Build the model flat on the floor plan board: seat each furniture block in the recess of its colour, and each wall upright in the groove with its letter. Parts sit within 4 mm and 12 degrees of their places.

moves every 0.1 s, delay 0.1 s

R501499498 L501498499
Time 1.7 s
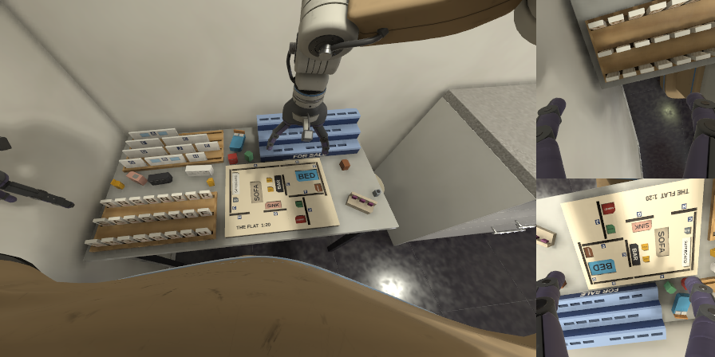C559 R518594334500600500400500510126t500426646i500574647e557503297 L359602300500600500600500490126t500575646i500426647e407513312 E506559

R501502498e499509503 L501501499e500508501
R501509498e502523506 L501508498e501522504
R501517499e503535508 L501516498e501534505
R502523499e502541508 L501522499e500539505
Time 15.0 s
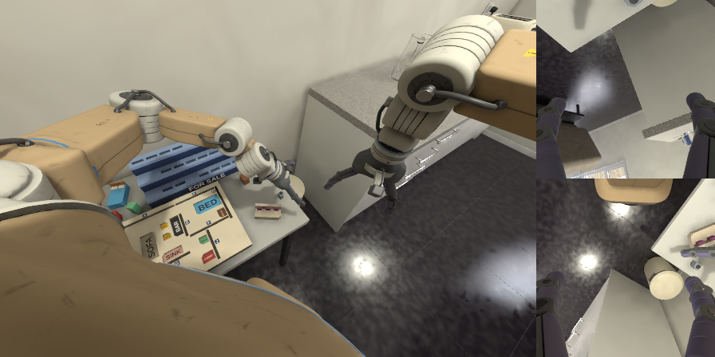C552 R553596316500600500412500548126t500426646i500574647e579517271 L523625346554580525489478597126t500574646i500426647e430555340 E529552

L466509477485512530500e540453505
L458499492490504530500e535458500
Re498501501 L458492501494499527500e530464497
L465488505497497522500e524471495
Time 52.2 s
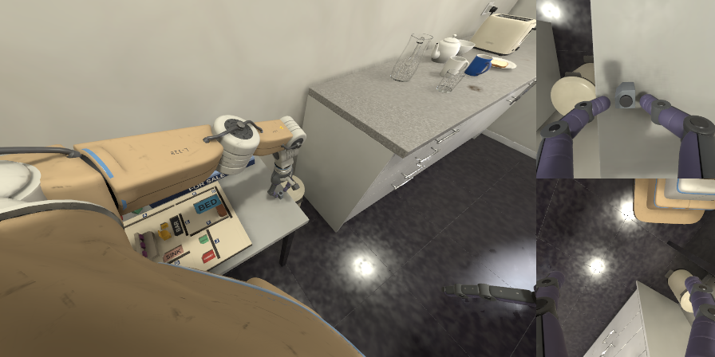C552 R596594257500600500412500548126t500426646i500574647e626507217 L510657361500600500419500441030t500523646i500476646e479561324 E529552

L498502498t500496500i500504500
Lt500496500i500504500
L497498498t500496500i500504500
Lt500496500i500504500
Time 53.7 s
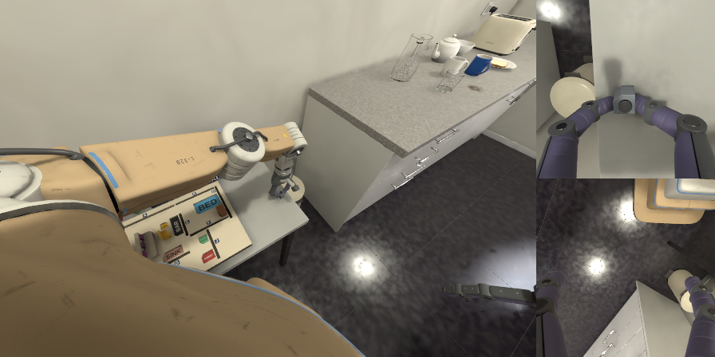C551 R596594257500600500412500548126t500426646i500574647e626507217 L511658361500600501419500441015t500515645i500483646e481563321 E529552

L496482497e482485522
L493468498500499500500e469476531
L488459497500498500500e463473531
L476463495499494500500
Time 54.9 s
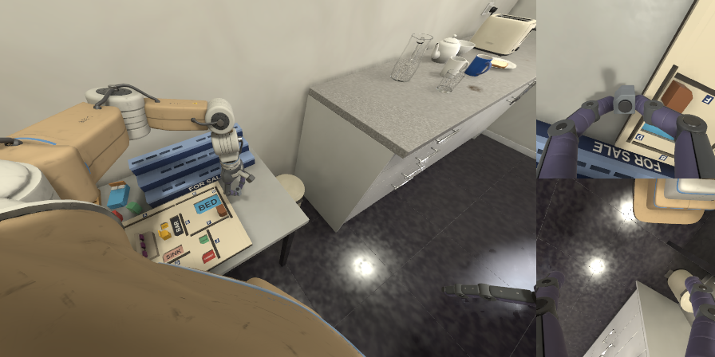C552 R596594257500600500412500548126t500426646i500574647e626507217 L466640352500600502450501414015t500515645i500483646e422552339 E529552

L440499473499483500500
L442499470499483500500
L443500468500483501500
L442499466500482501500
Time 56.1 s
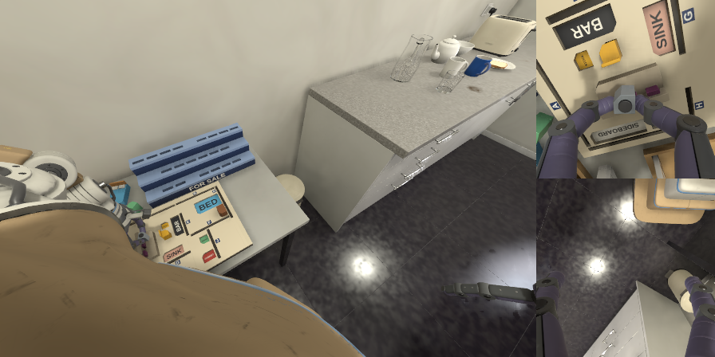C551 R596594258500600500412500548126t500426646i500574647e627507218 L396641306499600500529501404015t500515645i500483646e369527292 E529552

L465512461500483500500
L473520470500486500500e497506491
L483524479500490500500
L491520488500495500500
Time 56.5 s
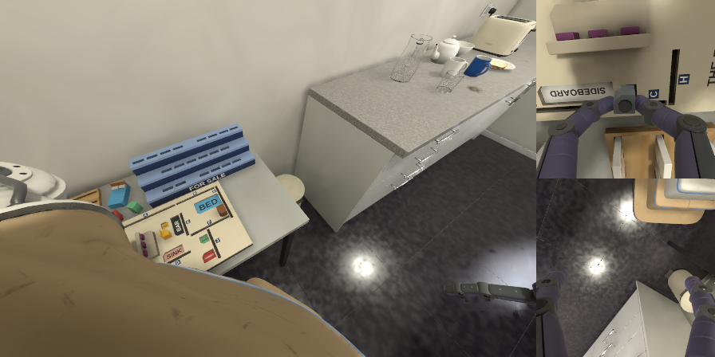C551 R597594258500600500412500548126t500426646i500574647e627507218 L382649291499600500551501414015t500515645i500483646e367525284 E529552

L496512494e501509512
L500504498e502505510
Le501502504
L501499499
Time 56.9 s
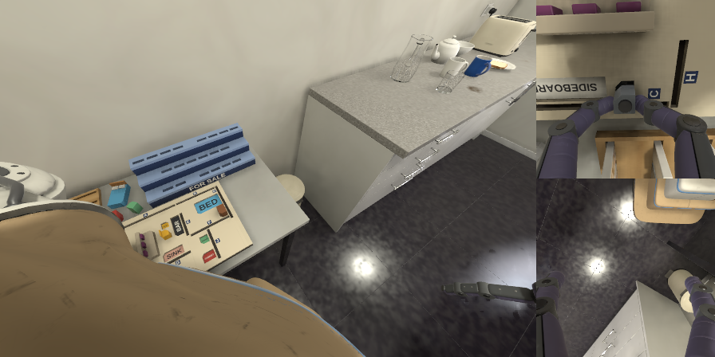C551 R596594258500600500412500548126t500426646i500574647e627507218 L381653289499600500553500415015t500515645i500483646e367528287 E529552

hold
hold
L501499500
L502499500500499500500e501501504
Le501500504
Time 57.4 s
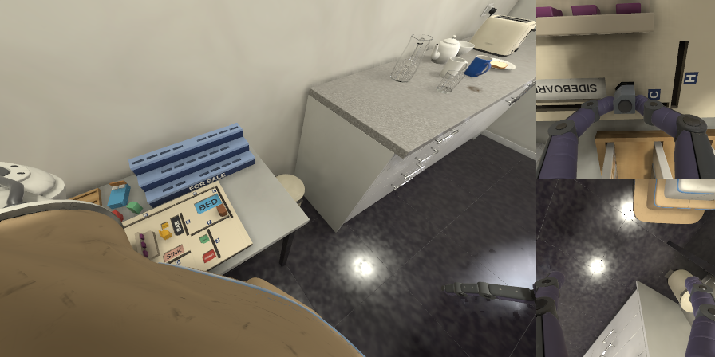C551 R596594258500600500412500548126t500426646i500574647e627507218 L381653290499600500553501415015t500515645i500483646e367528287 E529552

L501499499
hold
hold
L500499498498500505500e503503511
L500500498496500510500
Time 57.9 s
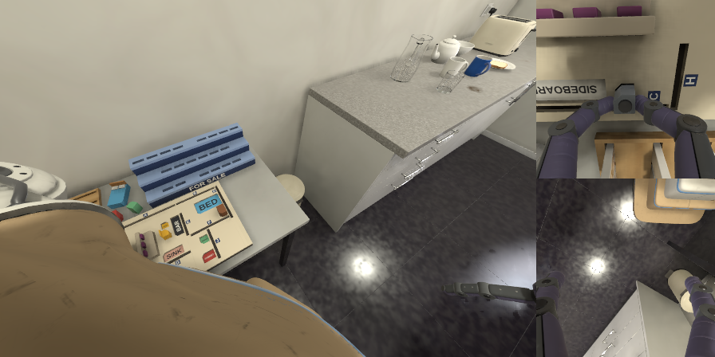C551 R596594258500600500412500548126t500426646i500574647e627507218 L381653290498600499553501416015t500515645i500483646e368528290 E529552

L500500499496500508500
L500499499
hold
hold
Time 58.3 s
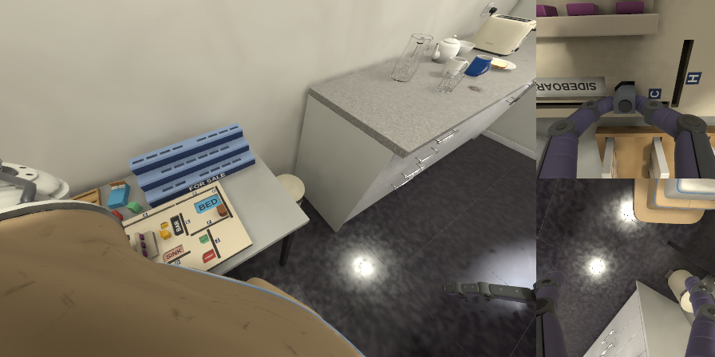C551 R596594258500600500412500548126t500426646i500574647e627507218 L381653289489599495553502415015t500515645i500483646e368530293 E529552

L500499498504500494500e500495499
L500499499507501489500e501493501
L499498499506501491500
hold
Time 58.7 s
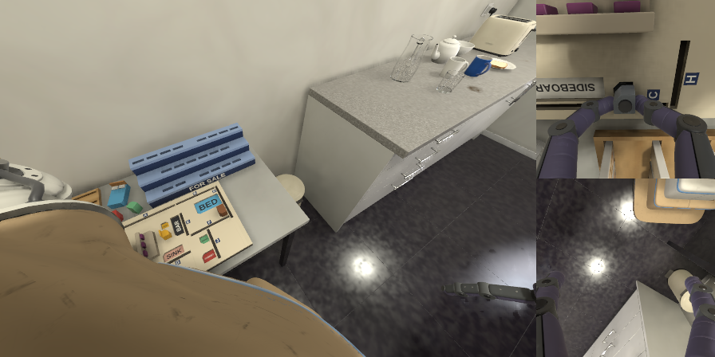C551 R596594258500600500412500548126t500426646i500574647e627507218 L381653289499600501553501415015t500515645i500483646e369528293 E529552

hold
hold
L499499500
L499500500501500500500
L500501499e502502507
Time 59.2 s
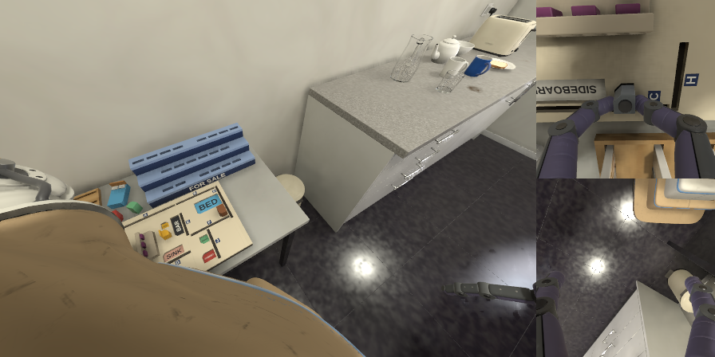C551 R596594258500600500412500548126t500426646i500574647e627507218 L381653290500600502553502415015t500515645i500483646e369528293 E529552

Le503503509
L501501499
L500502499
L500504499
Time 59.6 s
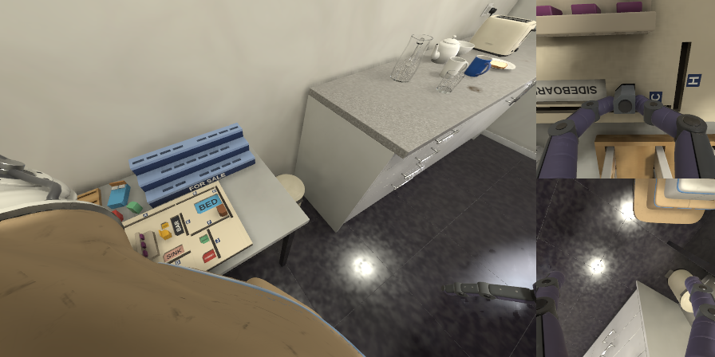C551 R596594258500600500412500548126t500426646i500574647e627507218 L381654290500600503553502415015t500515645i500483646e370529296 E529552

L500504499
L500502499
hold
hold
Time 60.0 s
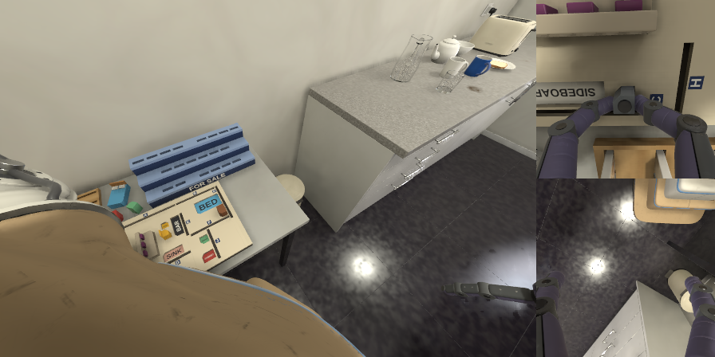C551 R596594258500600500412500548126t500426646i500574647e627507218 L381656290500600503553502415015t500514644i500483646e370531297 E529552

L500498499e502500504
L500494499e502496504
L500492499t500475487i500539477
L500492499
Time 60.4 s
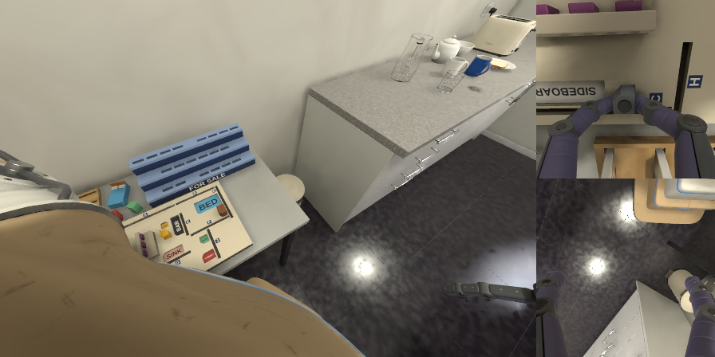C551 R596594258500600500412500548126t500426646i500574647e627507218 L381654290500600502553502415015t500515645i500483646e370529298 E529552

hold
hold
hold
L501500499
L501501499501500500500
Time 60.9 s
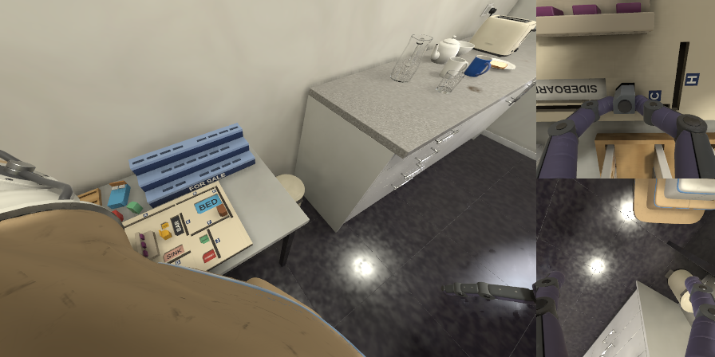C551 R596594258500600500412500548126t500426646i500574647e627507218 L381653290500600503553502415015t500515645i500483646e370528297 E529552

L501502499
L500503498
L500504498
L500504499
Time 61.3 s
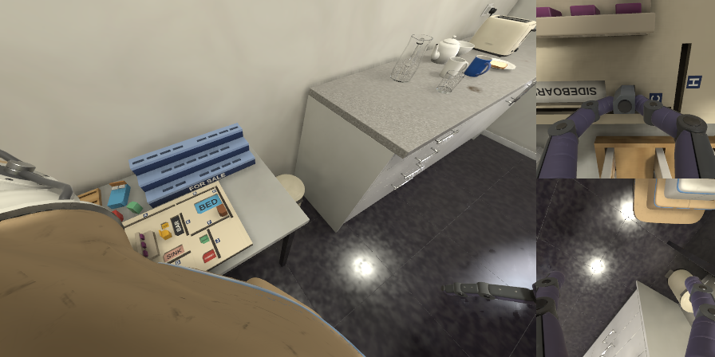C551 R596594258500600500412500548126t500426646i500574647e627507218 L381655290500600503553503415015t500515645i500483646e370530298 E529552

L500503499
hold
hold
hold
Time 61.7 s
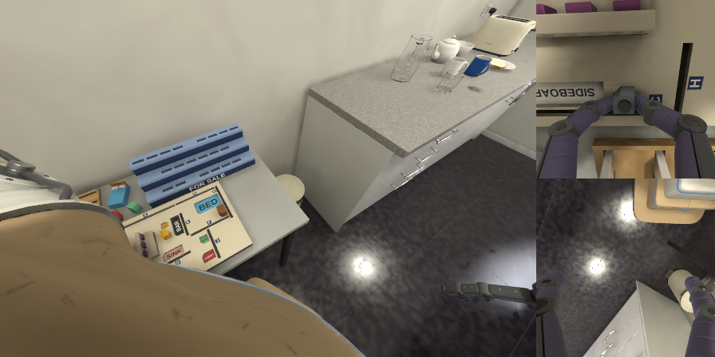C551 R596594258500600500412500548126t500426646i500574647e626507218 L381656289500600503553502415015t500514644i500483646e370531299 E529552

L500498500
L500494500
L500492499
L500493498
L500495499
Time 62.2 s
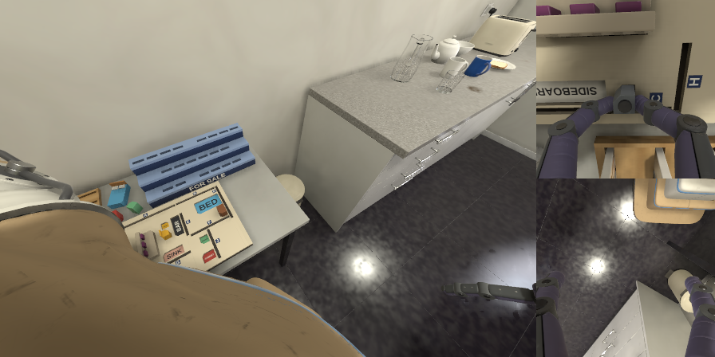C551 R596594258500600500412500548126t500426646i500574647e627507218 L381654290500600503553503415015t500515645i500483646e370529298 E529552

hold
hold
hold
L501500498
hold
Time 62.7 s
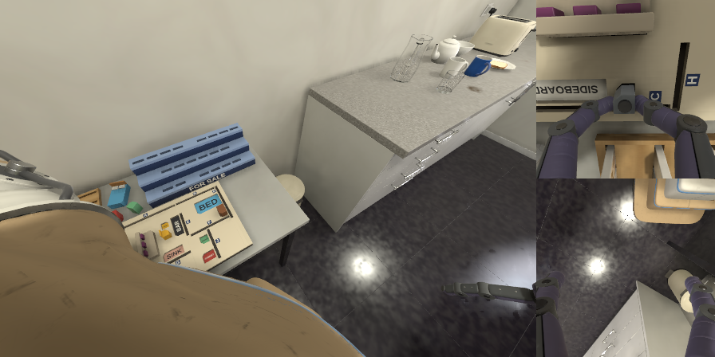C551 R596594258500600500412500548126t500426646i500574647e627507218 L381653290500600503553503415015t500515645i500483646e370528297 E529552

L500501498
L500502499
L500502499
L500502499
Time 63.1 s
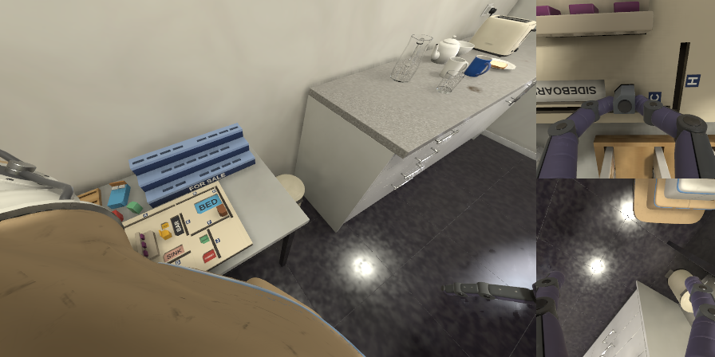C551 R596594258500600500412500548126t500426646i500574647e627507218 L381654289500600503553503415015t500515645i500483646e370530298 E529552

L501503498
L501504498
L500502499
hold
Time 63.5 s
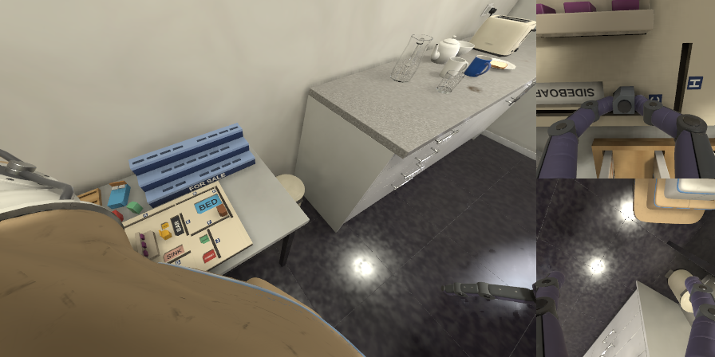C551 R596594258500600500412500548126t500426646i500574647e627507218 L381656289500600503553502415015t500514644i500483646e370531299 E529552

hold
L499498500
L499495500
L500493499
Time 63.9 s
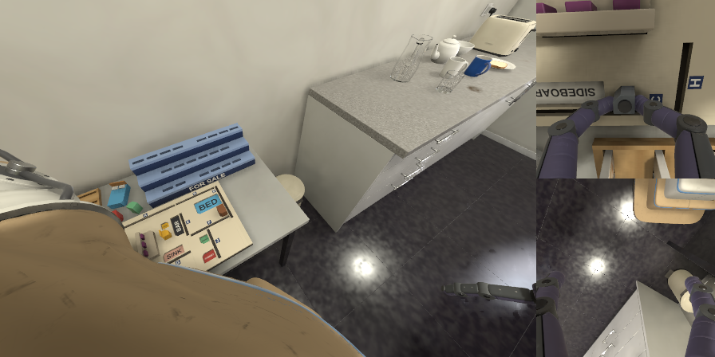C551 R596594258500600500412500548126t500426646i500574647e627507218 L381655289500600503553502415015t500515645i500483646e370531299 E529552

L501493499
L501495499
L500497499
hold
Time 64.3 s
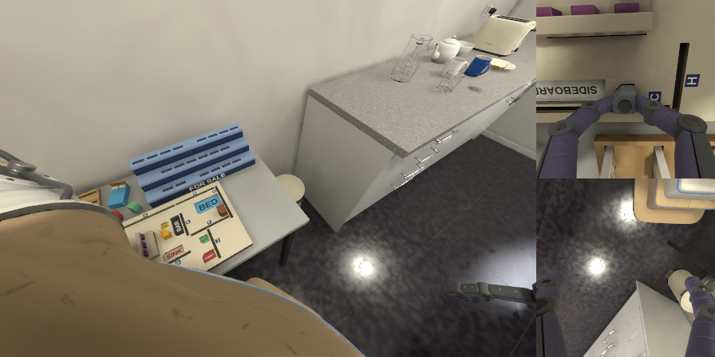C551 R596594258500600500412500548126t500426646i500574647e627507218 L381653289500600503553503415015t500515645i500483646e370529298 E529552

hold
L500500498500500499500
L500501498
L500502499
L500503499
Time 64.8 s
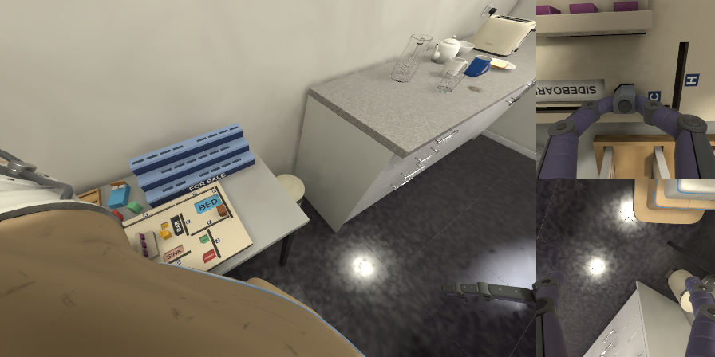C551 R596594258500600500412500548126t500426646i500574647e627507218 L381654289501600503553502415015t500515645i500483646e370529298 E529552

L501504499
L501505499
hold
hold
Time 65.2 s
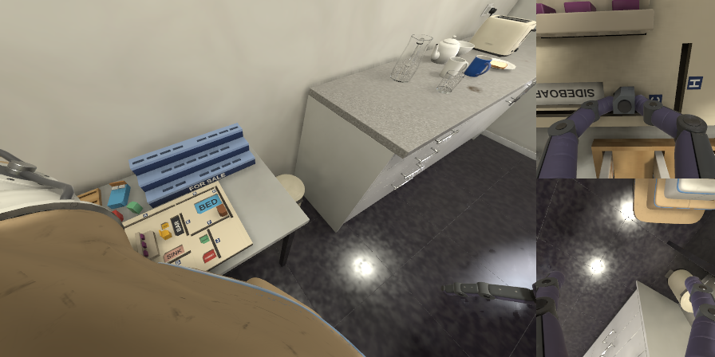C551 R596594258500600500412500548126t500426646i500574647e627507218 L381656289501600503553502415015t500514644i500483646e370531299 E529552

hold
L499498499
L499495499
L500493499
L500492499
